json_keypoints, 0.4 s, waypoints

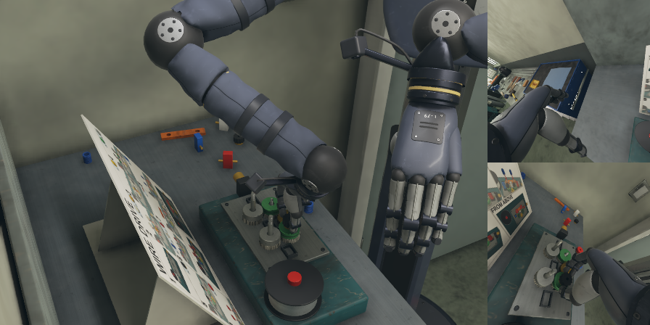R 281 -246 977, 1 1 -100, -90 -44 -1, 27, tips 15 25 124, 24 67 125, 6 68 125, -9 40 60, -21 40 54. L 503 -78 1238, 0 0 -100, -100 0 0, 96, tips 15 12 123, 21 -106 124, 4 -106 125, -13 -107 122, -28 -104 102. Camera 1074 -126 1739, -76 -20 -62, -26 97 0
{"right": {"points": [280.0, -246.9, 1096.7, 302.3, -235.1, 977.0, 259.8, -256.1, 976.4], "thumb": [14.5, 25.3, 124.3], "index": [23.6, 67.5, 124.9], "middle": [5.5, 68.0, 124.9], "ring": [-9.4, 39.9, 60.0], "little": [-21.5, 39.8, 54.4]}, "left": {"points": [503.1, -77.6, 1358.5, 445.0, -77.6, 1238.5, 561.0, -77.5, 1238.4], "thumb": [15.0, 12.0, 123.1], "index": [21.1, -105.6, 124.2], "middle": [4.0, -106.2, 125.3], "ring": [-12.6, -106.9, 121.5], "little": [-28.2, -104.4, 102.2]}}

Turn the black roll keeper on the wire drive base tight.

{"right": {"points": [280.1, -246.1, 1096.9, 285.0, -226.2, 977.0, 276.7, -265.3, 976.9], "thumb": [14.5, 30.0, 124.3], "index": [23.6, 64.6, 124.9], "middle": [6.6, 65.3, 124.9], "ring": [-10.4, 40.1, 66.3], "little": [-21.6, 38.7, 59.6]}, "left": {"points": [502.7, -78.4, 1358.7, 444.7, -78.9, 1238.7, 560.7, -77.8, 1238.7]}}
